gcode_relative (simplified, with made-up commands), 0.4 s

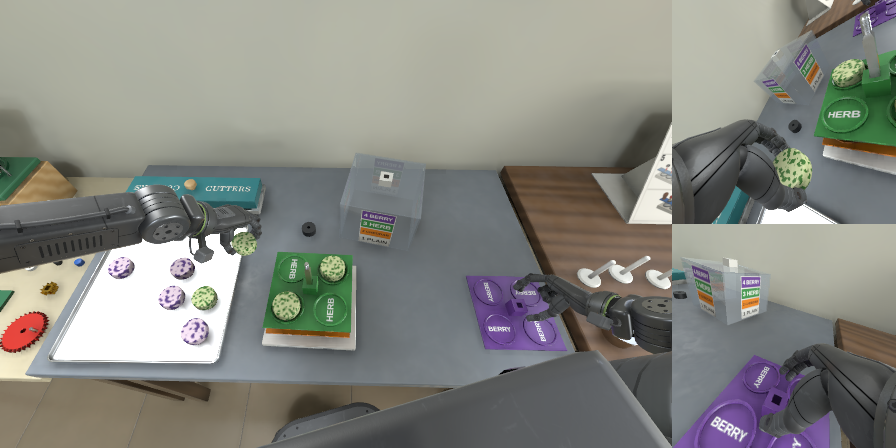R 260 -467 57, 12 46 -88, 97 -26 -1, 53, tips 13 6 105, 20 72 105, 5 72 106, -8 33 56, -18 33 50. L 506 88 128, 1 1 -100, -57 82 0, 45, tips 12 -9 104, 20 -67 106, 6 -67 105, -8 -34 51, -18 -34 46. Base. Camera 124 -19 655, 58 -14 -80, -24 -97 0

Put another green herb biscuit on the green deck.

T1 G91 G1 X-0.1 Y-0.3 Z-0.1 A0.0 B0.0 C0.0 S53.1
T2 G91 G1 X-49.2 Y-67.4 Z1.3 A0.0 B0.0 C0.0 S30.0
T2 M100 (thumb) 0.0 -1.4 0.1
T2 M100 (index) 0.1 1.3 0.1
T2 M100 (middle) 0.0 1.3 0.4
